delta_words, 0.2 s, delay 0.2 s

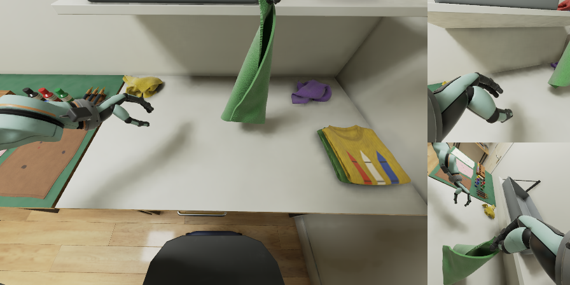R 86 66 304, 0 100 0, -79 0 61, 0, tips 6 42 102, 16 26 98, 3 47 107. L -186 297 276, 69 72 10, 3 10 -99, 37, tips 12 -15 104, 18 -64 105, 4 -64 105. Base. Head 0 41. Camera 1223, 0 84 53, 100 0 0

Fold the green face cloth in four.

R right 1 down 7 away 5t512533476i499489492m501480489 L right 45 up 4 near 7 tipnear 2 ccw 1 tipright 13 close 1t500500500i500500500m500500500 B500500500 E500500
